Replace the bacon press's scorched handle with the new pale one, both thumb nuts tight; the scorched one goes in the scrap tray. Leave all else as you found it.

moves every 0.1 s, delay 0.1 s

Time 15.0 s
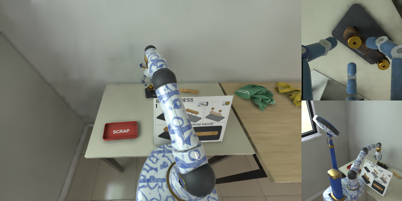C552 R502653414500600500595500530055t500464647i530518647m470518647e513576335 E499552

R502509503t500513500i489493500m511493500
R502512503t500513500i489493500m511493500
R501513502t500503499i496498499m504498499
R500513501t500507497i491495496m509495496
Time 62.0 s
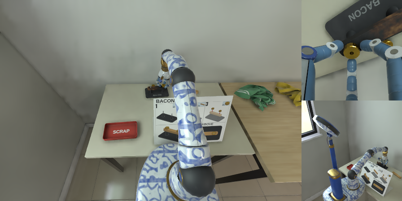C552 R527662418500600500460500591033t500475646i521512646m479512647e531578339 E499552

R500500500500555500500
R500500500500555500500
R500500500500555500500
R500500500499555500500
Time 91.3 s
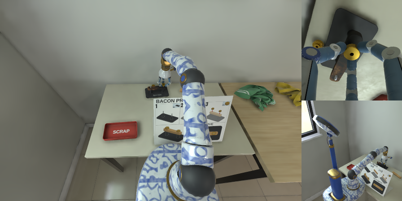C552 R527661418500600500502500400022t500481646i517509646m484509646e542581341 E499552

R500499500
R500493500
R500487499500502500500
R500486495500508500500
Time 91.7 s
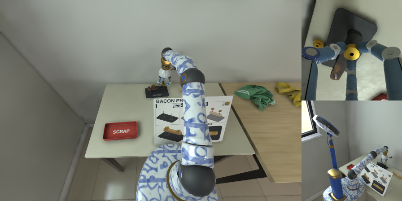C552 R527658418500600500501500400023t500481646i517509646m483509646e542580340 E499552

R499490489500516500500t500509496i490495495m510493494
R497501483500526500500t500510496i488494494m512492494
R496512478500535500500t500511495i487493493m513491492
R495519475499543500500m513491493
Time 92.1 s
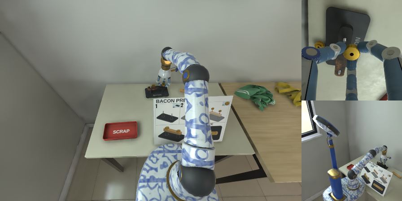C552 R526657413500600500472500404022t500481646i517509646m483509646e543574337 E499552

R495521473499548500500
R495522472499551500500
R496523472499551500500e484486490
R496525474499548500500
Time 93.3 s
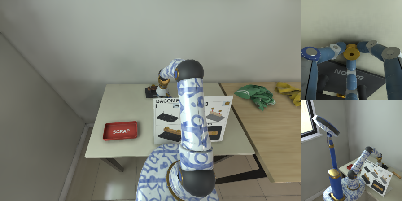C552 R523679394500600500400500499023t500481646i517509646m483509646e533565332 E499552

Rt500502499i498499499m502498499
R500499500500501500500t500499500i501500500m499500500
R500499500500502500500i501500500m499501500
R500498500t500498500i501501500m499501500
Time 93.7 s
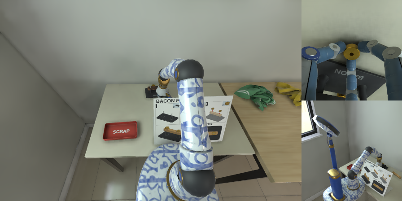C552 R523679394500600500400500500026t500479647i518510646m481510646e533565332 E499552

R500490499500501500500t500498500i502501500m498501500
R500480500500503500500t500494500i505503500m495503500
R499469502500516500500t500489500i510506500m491506500
R498462507500531500500t500485500i514508501m487508500
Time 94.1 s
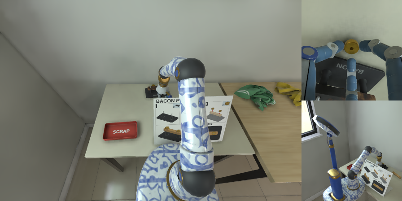C552 R523671394500600500401500510037t500473647i523513646m477513646e532561329 E499552

R496465513499540500500t500487500i511507501m489507500
R493473521499542500500m492505500
R490482528499545500500i503502500
R489487532500547500500
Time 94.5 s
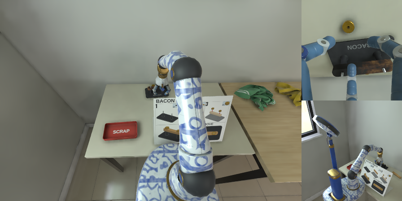C552 R520659402500600500425500566063t500460647i534519647m466520646e527562329 E499552

R489489533500546500500
R490491531500541500500
R491498526500532500500
R493506521500524500500
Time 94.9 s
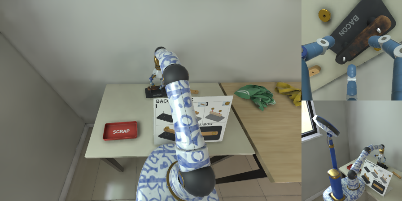C552 R516655414500600499469501595064t500460647i534520647m465520646e523571335 E499552

R496513514501515500500
R498516507501507500500
R499511502
R500504500501501501500
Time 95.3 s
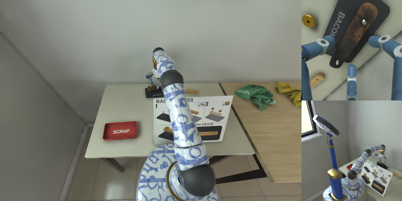C552 R514660419500600500488500599064t500460647i534520647m465520646e521582340 E499552

hold
R501499500500500500500
R500500500
hold
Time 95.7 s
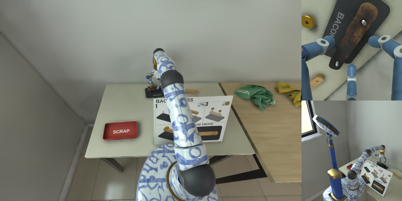C552 R514660419500600500488500599064t500460647i534520647m465520646e522582340 E499552

R500501500t500503500i497499500m502499500
R500504500t500509500i492496500m507496500
R500509500t500512500i489494500m510494500
R500512500t500512500i490494500m510494500
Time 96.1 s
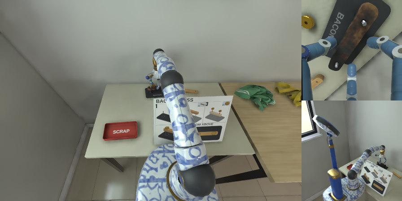C552 R514662419500600500488500599054t500466647i530518647m469518646e521582340 E499552

R500512500t500505500i495497500m504498500
R500509500t500504500i497498500m504498500
R500506500t500503499i497498499m502498499
R500503500t500508497i492495496m507495497
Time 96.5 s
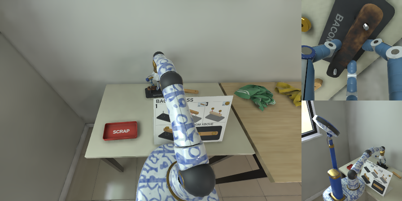C552 R514666419500600500488500599038t500473647i522514647m476514646e521584341 E499552

Rt500511496i488492494m512493495
Rt500512495i488491494m512493495
Rt500513495i492491496m508493496
Ri496492498m503493498
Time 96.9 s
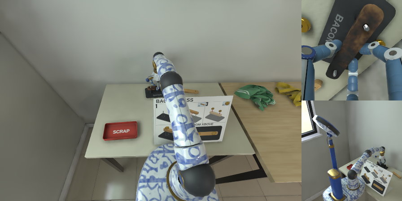C552 R514667419500600500488500599028t500474646i515513644m485513644e521584341 E499552

Rt500512496i499492499m500493500
R500499500i500491499m499493500
R501494500t500511496i501491499m498493499
R501488500t500510496i502492499m497493499
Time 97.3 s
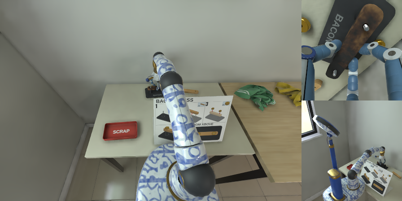C552 R514666419500600500488500599028t500473647i515512644m484512644e521584340 E499552

R500484500t500509497i504493500m495495500
R500482500i504494500m494495501
R500481500m495495501
R500481499t500509497i497497498m503497498
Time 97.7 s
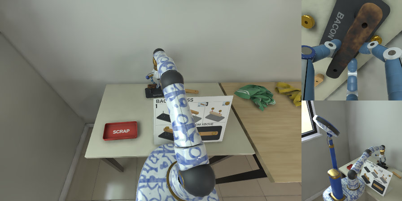C552 R514660419500600500488500599030t500472647i516511645m482512645e522582340 E499552

R496482494501500500500
R491483487503500501500
R483487475508501502500
R476491466514501503500
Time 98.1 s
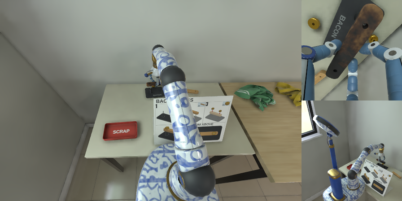C552 R512653415499600504489496599030t500473647i516513644m483513644e521574336 E499552

R471494457519500505500e488439445
R469498452521500507500
R469501449518500508500
R469503450513500507500
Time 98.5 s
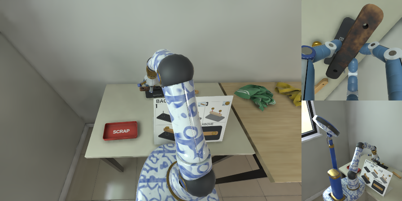C552 R498651396490594534491465593030t500473647i516513644m483513644e517546310 E499552

R469504452506500506500
R469504453499500505500
R469503453496499504500
R468503454496499504500
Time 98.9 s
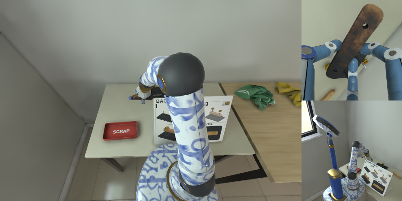C552 R486652379483591538494461592030t500473647i516513644m483513644e516540300 E499552

R468503454496499504500
R468503454495499503500
R468503454490499499500
R467504454486500495500
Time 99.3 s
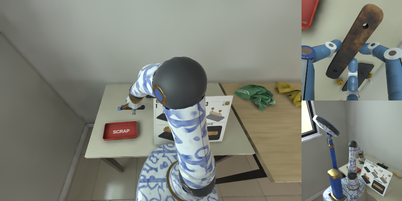C552 R472654359479592532495466594030t500473647i516513644m483513644e513537291 E499552

R467507456482500491500
R468511458481500488500
R472518464484500488500
R478524471488500490500
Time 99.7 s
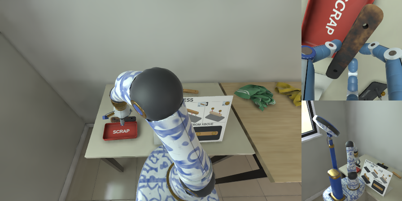C552 R457659339494600507492493599030t500473647i516513644m483513644e499542288 E499552

R487524481493500493500
R494520492496500497500
R498512497
hold
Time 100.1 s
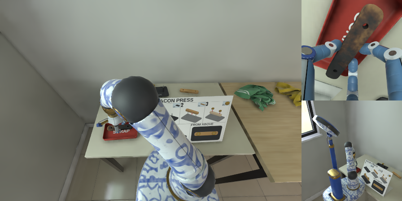C552 R454667334500600500492500600030t500473647i516513644m483513644e492547290 E499552

hold
hold
R500505500500501500500
R500511500499501500500i498495499m503497499
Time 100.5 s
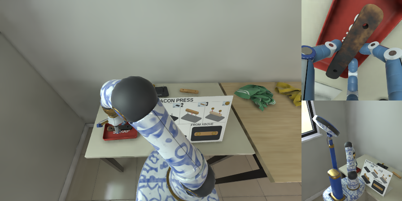C552 R454668334500600500492500600030t500473647i516513644m483513644e492548291 E499552

R499517499498502500500
R500520500498502500500
R500518500
R500513500
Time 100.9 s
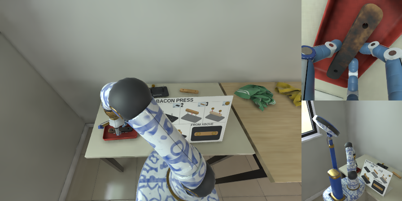C552 R454675333500600497495503600030t500473647i516513645m483513644e489551294 E499552

R500506500
R501502500500501500500
hold
Ri496495498
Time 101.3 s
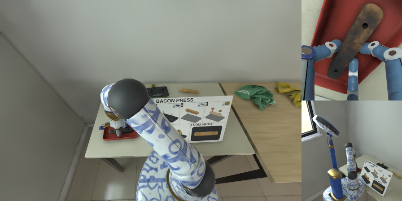C552 R453678333500600497495503600030t500473647i516513645m483513644e487553295 E499552

Rt500506498i497496498m502497499
R500500500500499500500t500502500i499499500m501499500
R500500500500498500500t500499500i501500500m499500500
Rt500499500i502501500m499501500
R500499500500499500500t500498500i503501500m498501500
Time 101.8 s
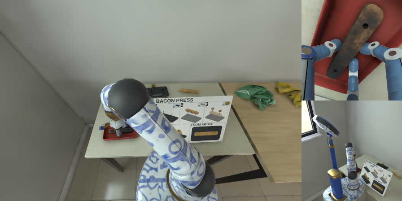C552 R453678333500600497494503600032t500472647i517514645m483514644e487553295 E499552

R500494499t500498500i503501500m497501500
R500488499501501500500t500494500i508503501m494503501
R500482500502502500500i510503501m491503501
R500479500503501500500t500496499i509503501m491502501
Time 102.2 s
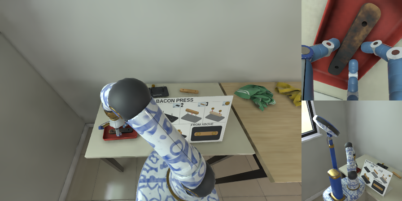C552 R453673333500600498495502600044t500466647i523516646m477516645e489551293 E499552

R500486500i506502501m493501501
hold
Ri502500500
hold
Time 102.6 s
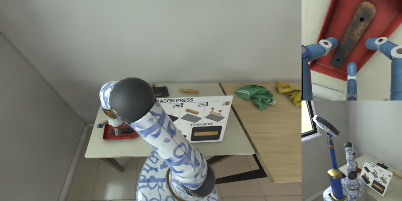C552 R454670333500600500495500600053t500465646i529518646m471517646e491549291 E499552

R500498500t500502500i498498500m501499500
R501490501t500504500i497497500m503498500
R503482504t500504500i497498500
R507474513502501501500t500504500i496498500m503498500
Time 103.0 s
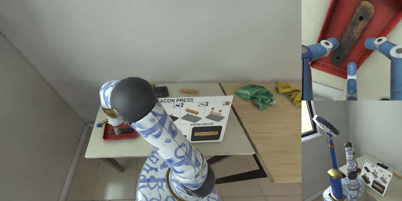C552 R454667334500600500495500600048t500468646i528516646m472516646e491548290 E499552

R512471523503501501500t500504500i496498500m503498500
R518474534504500500500t500504500
R523481543504500500500t500504500i496498500m503498500e509497507
R525487548505500501500t500504500i496498500m503498500
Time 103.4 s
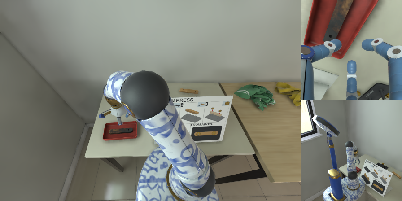C552 R461655347499600505495495600038t500473646i523514646m476514646e498544291 E499552

R526492549506500501500t500504500
R526496549507501501500t500504500i496498500m503498500
R527498549507501501500t500504500i497498500m503498500
R526498549508500501500t500504500i497498500
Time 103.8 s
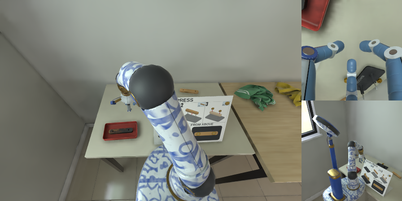C552 R472653368498599514496486599029t500478646i519511646m479512646e501545298 E499552

R526497549508500501500t500504500i496498500m503498500
R526498549508500501500t500504500i496498500m503498500
R526498549508501502500t500504500i496498500
R527498548507501502500t500504500i496497500m503498500
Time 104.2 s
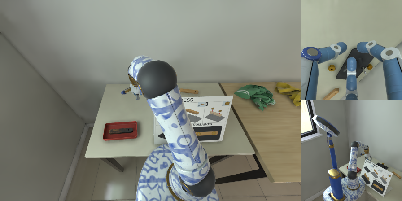C552 R482652386496597523496477597021t500483646i515509646m482510646e504548305 E499552

R527497548507500501500t500504500i496497500m503498500
R527498549506500501500t500504500i496497500m503499500
R526499549506501501500t500504500i496498500m503499500
R526501549505501501500t500504500i496498500m503498500
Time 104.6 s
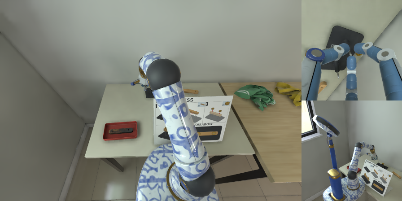C552 R495651410495595532498468595011t500488646i510506647m485508646e510556318 E499552

R526504549504500501500t500504500i496498500m503498500
R524512546t500504500i496497500m503498500
R522519542502500501500t500504500i496497500m503498500
R517528533t500504501i496498500m504498501
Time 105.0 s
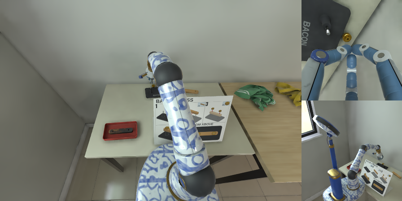C552 R504654427495594534498466594004t500492646i507504647m488506646e515565328 E499552

R512533523t500504500
R505529512m504498500
R501523505m505497500
R500513501t500504498i495496497m503498498
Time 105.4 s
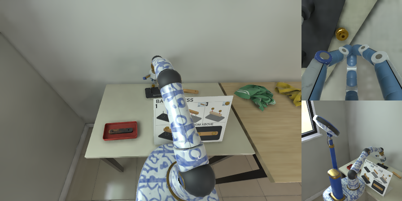C552 R508666435494594535498465594000t500494648i506505648m491505647e518579337 E499552

Rt500506497i493495496m505497497
R500500499500501500500t500505497
Rt500506497i493495496m505497497
hold
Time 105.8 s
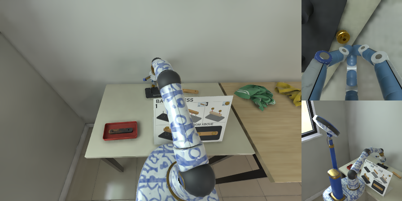C552 R509669436494593535499465594000t500494647i506505648m492504647e518580338 E499552

R500500500
R499505500t500505497
R499510500
R499512501
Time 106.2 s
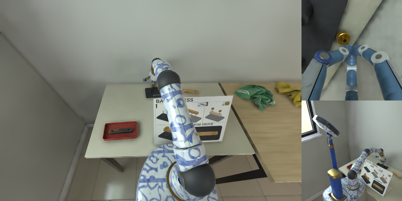C552 R508671436495593535499465594000t500494647i506505648m492504647e518582339 E499552

R500511500i494496496
R500508500
R500505500t500504497
R500503500
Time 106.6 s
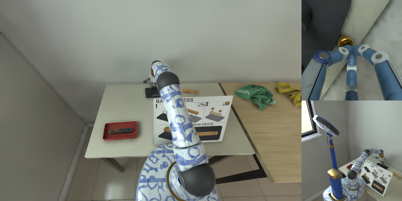C552 R508674436495593535498465594000t500494647i506505648m492504647e518583339 E499552

R500502500t500504498
R500502500
hold
Rt500506497i492495495m507496496
Rt500511494i485491490m514492491
R499502500t500515491i480488485m519489487
R496502500t500509495i487493492m512493493
R493501500t500502498i496497497m503498498
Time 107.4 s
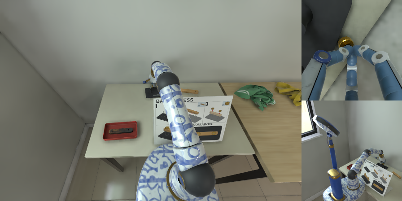C552 R508675436495593535499465594000t500495646i505505647m493504646e518584340 E499552

R491501500t500501498i496498497m503499498
R490501500
R490501499t500502499
R490501499
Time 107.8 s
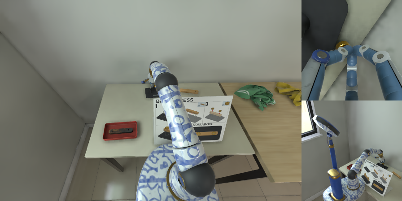C552 R504675436495593535498465594000t500493645i506505647m492505646e515585339 E499552

R491499500
R492499500
R495499500
hold
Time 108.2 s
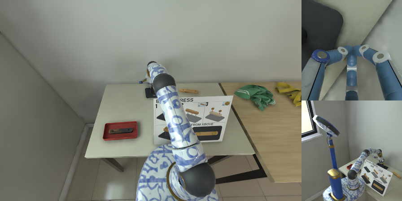C552 R501675436495593535498465594000t500493646i506505647m492505646e514586339 E499552

hold
hold
R503495500500503502500
R506491500500508503500
R514492499499513505500
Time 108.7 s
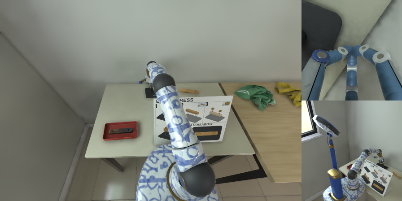C552 R501674436494593535500465594000t500493646i506505647m492505646e514585339 E499552

R520497498498518507500
R527499498498522509500
R529500498498523509500
R523503498499519507500i495497498
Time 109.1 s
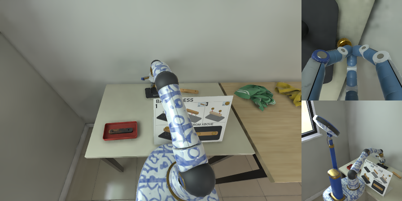C552 R509672435494593535527467591000t500493646i506505647m492505646e517582338 E499552

R514505499499512504500
R507503500499506502500
hold
R500500500500500500500m505498498
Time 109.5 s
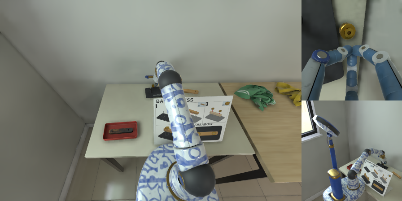C552 R516674435494593535546471584000t500493646i506505647m492505646e520581339 E499552

hold
R499501500
R500504501500498499500
R499508501500496499500
